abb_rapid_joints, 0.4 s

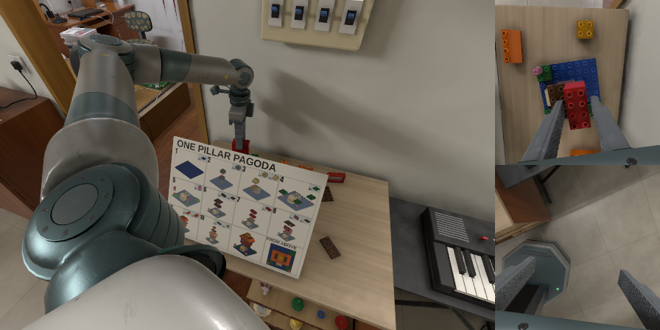R joints 102 62 -85 133 -75 97 -108, 432 -292 1104, 0 0 -100, 0 -100 0, 128. L joints 101 80 -118 91 -88 73 -37, 502 627 908, 0 0 -100, 74 67 0, 40. Torso joints 747. Base. Head 52 45. Camera 104 66 1475, 43 56 -71, 79 -61 0
T_ROB_R: MoveAbsJ [101.6,61.6,-84.8,132.6,-75.4,97.5,-107.7], vmax, fine, tool0;
T_ROB_R: g_MoveTo 128.0;
T_ROB_L: MoveAbsJ [101.1,79.6,-118.0,91.4,-88.3,72.9,-36.6], vmax, fine, tool0;
T_ROB_L: g_MoveTo 40.3;
Set_torso [747.0];
Set_base [0.0,0.0,0.0];
Set_head [52.5,44.9];

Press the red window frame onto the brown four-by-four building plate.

T_ROB_R: MoveAbsJ [101.6,61.7,-84.8,132.7,-75.4,97.4,-107.7], vmax, fine, tool0;
T_ROB_L: MoveAbsJ [102.3,80.1,-117.2,92.7,-88.4,74.8,-36.3], vmax, fine, tool0;
Set_base [-0.1,-0.1,0.0];
Set_head [52.4,44.9];
